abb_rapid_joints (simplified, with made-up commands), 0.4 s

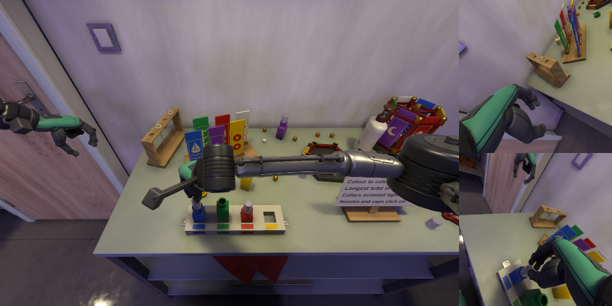R joints 78 24 -90 119 41 -74 67, 378 89 950, -2 2 -100, 85 53 0, 5, tips 15 37 124, 24 58 125, 6 55 125, -10 40 66, -21 39 60. L joints 39 63 -21 75 85 -68 -37, 543 459 967, 1 0 -100, -86 50 -1, 38, tips 15 -20 125, 23 -74 125, 6 -73 125, -10 -40 66, -21 -39 60. Torso joints 302. Base. Head 0 40. Camera 114 0 1361, 72 0 -70, 0 -100 0
T_ROB_R: MoveAbsJ [77.5,24.0,-89.8,118.5,41.1,-73.6,67.1], v10, fine, tool0;
T_ROB_R: g_MoveTo 4.7;
T_ROB_R: Set_thumb [15.4,36.6,124.5];
T_ROB_R: Set_index [24.1,58.1,125.3];
T_ROB_R: Set_middle [6.0,54.6,125.5];
T_ROB_R: Set_ring [-10.2,39.8,66.4];
T_ROB_R: Set_little [-21.1,39.3,59.8];
T_ROB_L: MoveAbsJ [38.9,62.5,-21.3,74.9,85.3,-68.2,-36.8], v10, fine, tool0;
T_ROB_L: g_MoveTo 38.0;
T_ROB_L: Set_thumb [15.1,-20.4,124.5];
T_ROB_L: Set_index [23.4,-73.7,125.4];
T_ROB_L: Set_middle [6.3,-73.1,125.0];
T_ROB_L: Set_ring [-10.1,-40.4,65.9];
T_ROB_L: Set_little [-21.2,-39.4,59.7];
Set_torso [302.0];
Set_base [0.0,0.0,0.0];
Set_head [0.0,40.4];

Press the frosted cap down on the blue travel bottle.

T_ROB_R: MoveAbsJ [78.2,21.5,-90.4,114.7,44.5,-74.8,64.7], v40, fine, tool0;
T_ROB_R: g_MoveTo 0.0;
T_ROB_R: Set_thumb [15.4,42.8,124.5];
T_ROB_R: Set_index [24.1,51.5,125.3];
T_ROB_R: Set_middle [6.0,49.5,124.9];
T_ROB_R: Set_ring [-10.3,39.8,66.6];
T_ROB_R: Set_little [-20.6,39.3,59.8];
T_ROB_L: MoveAbsJ [39.0,62.4,-21.4,74.9,85.2,-68.2,-36.7], v10, fine, tool0;
T_ROB_L: g_MoveTo 37.7;
T_ROB_L: Set_thumb [15.3,-20.7,124.6];
T_ROB_L: Set_index [23.3,-73.6,125.4];
T_ROB_L: Set_middle [6.3,-73.0,125.7];
T_ROB_L: Set_ring [-10.1,-40.4,66.0];
T_ROB_L: Set_little [-20.9,-39.5,59.7];
